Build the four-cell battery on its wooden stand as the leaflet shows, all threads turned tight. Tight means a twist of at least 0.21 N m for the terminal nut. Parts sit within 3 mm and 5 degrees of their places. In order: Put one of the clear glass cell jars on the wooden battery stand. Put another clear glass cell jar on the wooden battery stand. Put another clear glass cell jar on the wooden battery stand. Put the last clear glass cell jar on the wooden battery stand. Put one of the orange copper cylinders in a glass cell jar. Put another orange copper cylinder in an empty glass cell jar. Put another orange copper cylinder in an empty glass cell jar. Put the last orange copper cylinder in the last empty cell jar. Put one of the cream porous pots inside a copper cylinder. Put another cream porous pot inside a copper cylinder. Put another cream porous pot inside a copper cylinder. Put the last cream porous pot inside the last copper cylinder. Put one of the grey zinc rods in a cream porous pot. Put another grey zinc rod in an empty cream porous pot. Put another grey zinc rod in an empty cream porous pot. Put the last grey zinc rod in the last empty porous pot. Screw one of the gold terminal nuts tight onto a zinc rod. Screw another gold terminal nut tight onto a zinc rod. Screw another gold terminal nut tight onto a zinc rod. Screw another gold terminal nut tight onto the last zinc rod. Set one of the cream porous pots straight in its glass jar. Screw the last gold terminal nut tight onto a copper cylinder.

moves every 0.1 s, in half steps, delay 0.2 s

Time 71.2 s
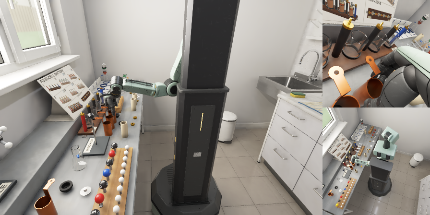C526 R417634511500600500446500584045t520523649i531586651m508587650r487549579e519589509

Rt500509499i499495499m500496499r500500499
Rt501518497i498491498m500491498r500500496
Rt502524495i498488497m500490497
Rm500490497r500500496
Rt502524494i499486496m500488496r500500497
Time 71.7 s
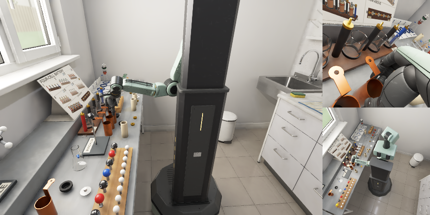C526 R417634511500600500446500584041t519525649i531584651m508586650r487549577e520589509

R499490501500496500500m500488497r500500497
R493476501500492500500r500501497
R482458504500480500500
R473444507500464500500i498487497r500501497
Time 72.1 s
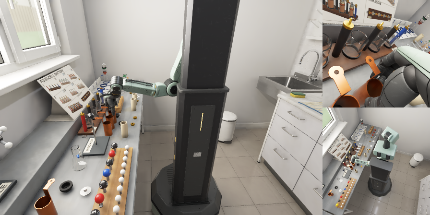C526 R416633511500600500444500583040t519525649i532583650m508585650r487549573e519589509

R462440510500452500500
R455444511501444501500r500501497
R450448513500440503500
R450448513499438501500
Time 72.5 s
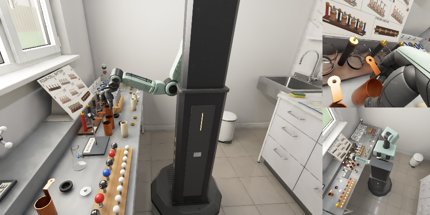C526 R409622513501600500422500563040t519525649i532583650m508585650r487550569e516588511

R453448513500438500500
R452448511499440501500
R452450511499440501500
R453452513499438501500
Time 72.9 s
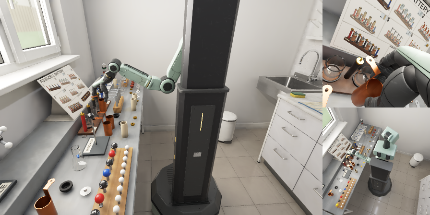C526 R399611516501600501402500520040t519525649i532583650m508585650r487551568e507584517

R452464514499438501500
R452480511500440500500
R458502511500448500500
R465518510499456501500
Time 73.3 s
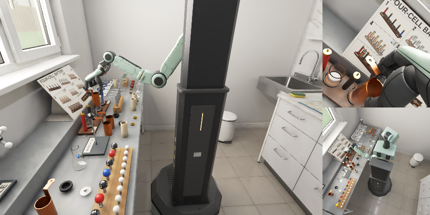C526 R388602518500600501404500473040t520525649i532583650m508585650r487551568e493576524

R477522506499468501500
R486516503499482501500
R496510501500492500500
Rt503524495m499488496r499501500
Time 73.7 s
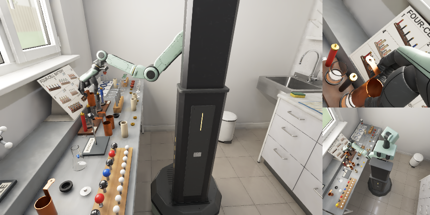C526 R381606520500600500416500446040t520525649i532583650m508585650r487551568e486569528

R501498499
hold
R501500499
R499506499500498500500
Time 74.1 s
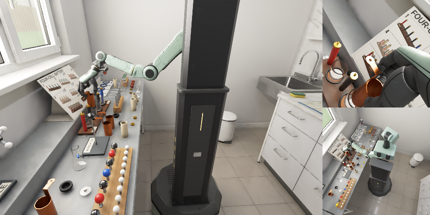C526 R380606520500600501417500444040t520525649i531583650m508585650r486552568e486569528

R497514497500494500500
R497526497501494499500
R499538499
R499548499
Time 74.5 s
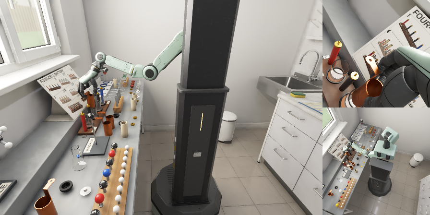C526 R380609520500600501418500442040t520525649i531583650m508585650r486552568e485569528

R500556500
R501550499
R501542499
R500532500
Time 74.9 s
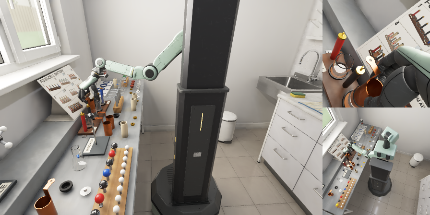C526 R380621519501600501419501442040t520525649i531583650m508585650r486552568e486569528

R501524501
R501518501
R501514499501500501500
R501506499
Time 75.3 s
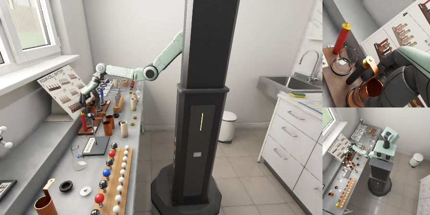C526 R380628519500600501419501442040t520525649i531583650m508585650r486552568e486570528

hold
hold
hold
R500502500t500512498i499493499m500494499
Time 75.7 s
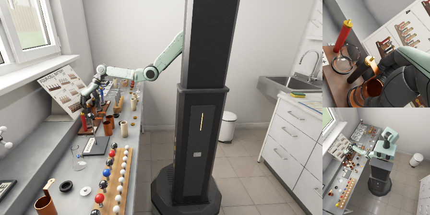C526 R380629519500600502419501442040t520525649i531583650m508585650r486552568e487570527

Rt499500500i500499500m500499500
Rt500499500i500501500m500501500
hold
Rt501500500i500501500m500501500
Ri500501500m500502500
Rt500496500i500506500m500506500r500500501
Rt499494499i499508499m500509500r500498505
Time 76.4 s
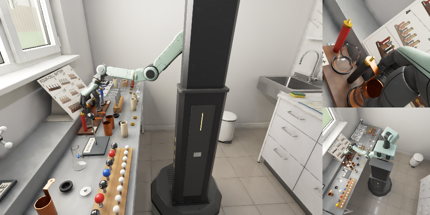C526 R380629519500600502419501442044t521522649i532585650m508586650r486552568e487570527

R500498500t499496499m500505500r501497508
R500486500t499500500r501498508
R501472499500502500500r500499506
R504452496500506500500t500502500
